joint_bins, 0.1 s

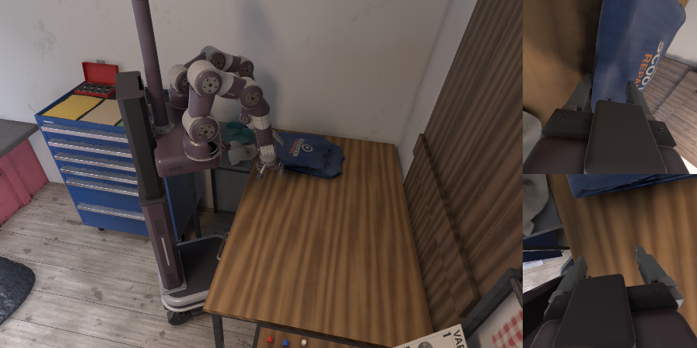R joints -7 10 94 64 110 22 -156, 381 -73 900, 27 38 -89, 81 -58 -1, 90. L joints 16 68 33 79 -52 -51 90, 514 177 852, 62 -46 -64, 52 -37 77, 63. Torso joints 851. Base. Camera -84 -1172 1865, 27 72 -64, 94 -33 3

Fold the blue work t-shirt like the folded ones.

128 128 128 128 128 128 128 245 128 127 128 129 128 128 128 154 128 128 128 128
